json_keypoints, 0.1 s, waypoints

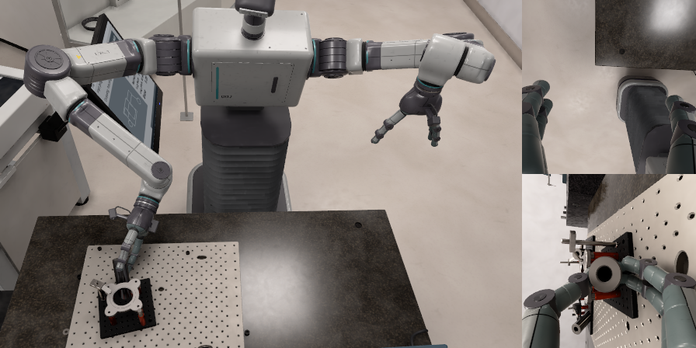R 698 -342 51, 88 -32 -35, -39 -8 -92, 26, tips 0 -19 144, 12 22 146, -12 26 146. L 512 356 304, 0 0 -100, 0 -100 0, 126, tips 0 75 145, 12 -74 147, -12 -74 147. Camera 1269 -119 1006, -67 11 -73, 8 99 8
{"right": {"points": [592.0, -303.6, 92.9, 706.8, -340.0, 72.3, 688.7, -343.8, 30.0], "thumb": [0.0, -19.1, 144.4], "index": [11.5, 22.1, 146.3], "middle": [-11.5, 26.1, 146.1]}, "left": {"points": [512.7, 356.0, 423.8, 512.4, 283.0, 303.8, 512.3, 429.1, 303.9], "thumb": [0.0, 75.1, 145.4], "index": [11.5, -74.0, 146.6], "middle": [-11.5, -74.0, 146.6]}}

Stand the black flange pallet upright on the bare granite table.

{"right": {"points": [592.1, -302.8, 115.2, 704.0, -340.5, 88.7, 692.0, -343.2, 60.1], "thumb": [0.0, 8.0, 130.6], "index": [11.5, -2.5, 136.7], "middle": [-11.5, 2.5, 138.2]}, "left": {"points": [512.3, 356.0, 424.3, 512.3, 283.1, 304.2, 512.2, 429.2, 304.3]}}
